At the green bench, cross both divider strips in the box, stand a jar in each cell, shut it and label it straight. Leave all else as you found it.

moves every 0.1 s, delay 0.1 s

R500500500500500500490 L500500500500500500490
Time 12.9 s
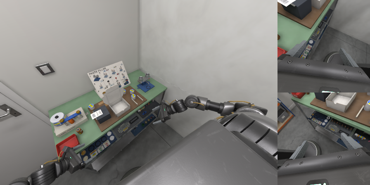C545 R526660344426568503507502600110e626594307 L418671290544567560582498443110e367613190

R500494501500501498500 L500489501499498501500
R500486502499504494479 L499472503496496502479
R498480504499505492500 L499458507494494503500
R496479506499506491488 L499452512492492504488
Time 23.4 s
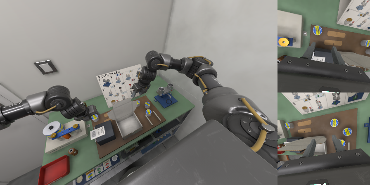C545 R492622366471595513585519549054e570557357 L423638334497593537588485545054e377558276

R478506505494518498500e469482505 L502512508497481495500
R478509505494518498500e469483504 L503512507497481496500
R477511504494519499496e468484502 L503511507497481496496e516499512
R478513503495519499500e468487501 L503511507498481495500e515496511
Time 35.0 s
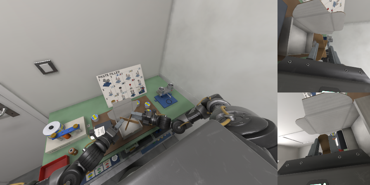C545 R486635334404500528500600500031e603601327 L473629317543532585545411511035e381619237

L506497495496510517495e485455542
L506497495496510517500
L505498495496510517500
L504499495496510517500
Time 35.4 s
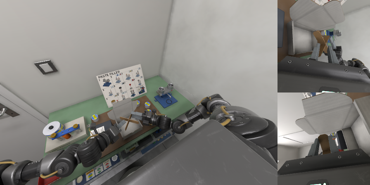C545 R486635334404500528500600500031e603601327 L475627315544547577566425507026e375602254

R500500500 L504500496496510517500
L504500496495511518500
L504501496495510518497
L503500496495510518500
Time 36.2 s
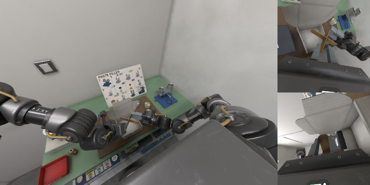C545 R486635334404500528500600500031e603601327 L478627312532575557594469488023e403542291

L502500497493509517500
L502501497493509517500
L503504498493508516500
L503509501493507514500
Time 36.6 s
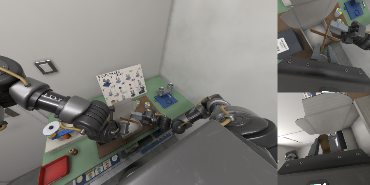C545 R486635334404500528500600500031e603601327 L478627311521585548597488479023e415532294

L503516505495505510500
L502522509
L502519508499501501500
L501510504
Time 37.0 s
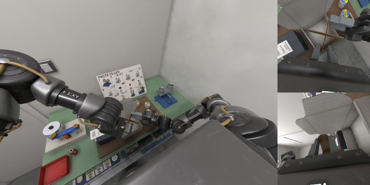C545 R486635334404500528500600500031e603601327 L479634313511591541596501472023e423535296

hold
L500500499
L500500499500500500477
hold
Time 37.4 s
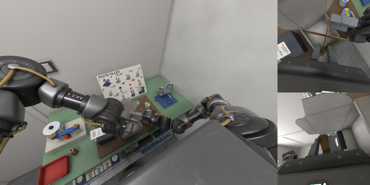C545 R486635334404500528500600500031e603601327 L480636314512591540596500471023e423535296

hold
hold
hold
hold
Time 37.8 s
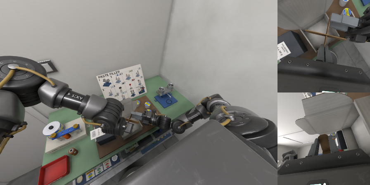C545 R486635334404500528500600500031e603601327 L480636314512591540596500471001e423535296

R500500499500501500500
hold
hold
hold
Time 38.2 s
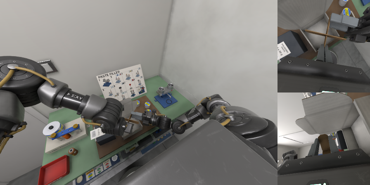C545 R486635334404500528500600500031e603602327 L480636314512591540596500471001e423535296

R500500500500500500517
hold
hold
hold
hold
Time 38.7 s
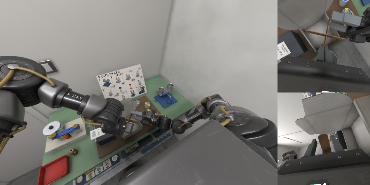C545 R486635334404500528500600500048e603602327 L480636314512591540596500471001e423535296

hold
R508499497 L498503502500504499500
R522499493e515490496 L495508507500511499500
R532501492501499497500 L492512511500517500500
R533503495503498493500 L492513511500519500500
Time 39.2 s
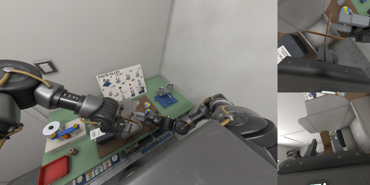C545 R492635332404500528500600500048e606600326 L479638316516591539592500462001e419537296

R528506499505497488500 L493512510501519500500e473514494
R520507503507497484500 L494513509501519500500e478510494
R514508507508496483500 L493513509500520500500
R511508509508495482500 L493513509500520499500
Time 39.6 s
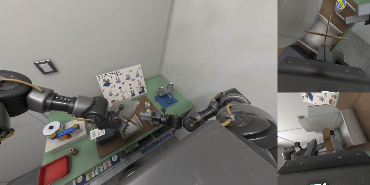C545 R502637332405516525518598508048e615589325 L476643320525591534579501438001e408543294

R510509510509494482503 L493514508500519499500
R510508511510494483500 L494515508500519500500
R510508511510494483505 L494516508500518500500
R509508512509494483500 L495517508500515500500
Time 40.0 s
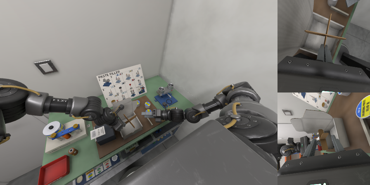C545 R507641337410538521543587525053e620577326 L473650324535591524556500417001e402549291

R508508512509494483503 L496515505500510500500
R508509512510494484500
R507509513510494484500
R507508513510494483500 L500500499
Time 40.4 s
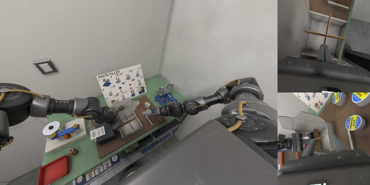C545 R510644341418554520557572539056e620573327 L472654326537591520549500413001e401552291

R507508513510494483505
R507509513510494483500e490492512
R506509514510494483500
R505509515510494483500
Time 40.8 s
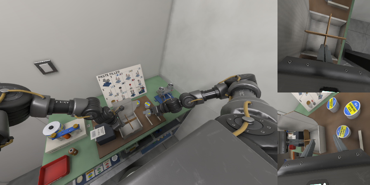C545 R513648347431569523568551553061e618570331 L472654326537591521549500413001e401552291

R506509514509494483505
R506509513509495483500
R506509513508495482500
R506510512508495482500
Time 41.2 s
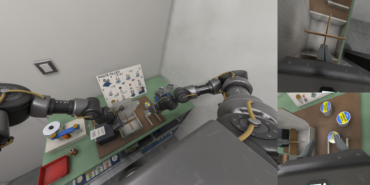C545 R515652353447580528573526564066e612569336 L472654326537591521549500413001e401552291

R505511511507496483500
R505513509506497484500
R504510507504498489500
R502505503502499494500
